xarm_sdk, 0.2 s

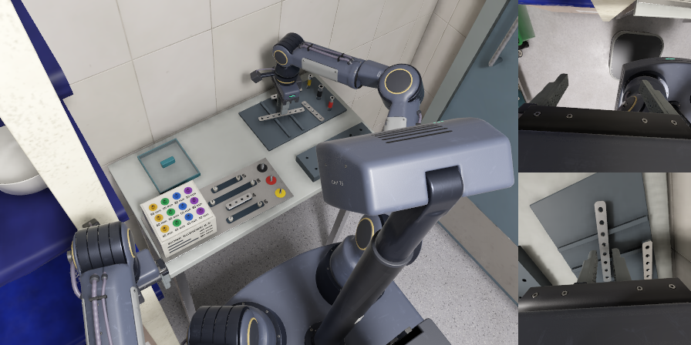R 589 -285 915, 0 0 -100, 97 -23 0, 22. L 191 312 1124, 0 0 -100, 0 -100 0, 110. Base. Camera -126 276 1944, 45 -31 -84, -52 -85 4
right.set_servo_cartesian([588.8, -284.7, 915.2, -180.0, 0.2, 76.9])
right.set_gripper_position(168)
left.set_servo_cartesian([190.7, 311.6, 1123.6, -179.9, 0.1, 0.0])
left.set_gripper_position(850)
base.move(0.0, 0.0, 0.0)

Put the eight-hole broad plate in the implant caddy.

right.set_servo_cartesian([588.7, -284.3, 906.9, -180.0, 0.2, 76.9])
left.set_servo_cartesian([190.8, 311.6, 1123.6, -179.9, 0.1, 0.0])
